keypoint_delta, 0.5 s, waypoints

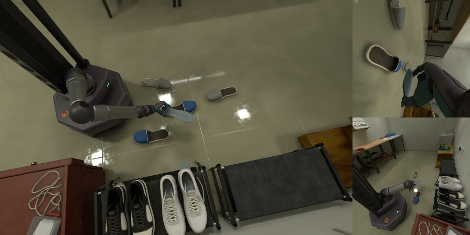R -92 1102 477, 74 64 -22, 25 4 97, 41, tips 15 9 124, 15 84 125, 6 45 62, -10 43 56, -22 42 51. Base. Camera 1308, -3 93 36, 100 3 0

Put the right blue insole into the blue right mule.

R408546511484546601432540572t501516499i501485499m500500500r500500500l501499500 B500500500
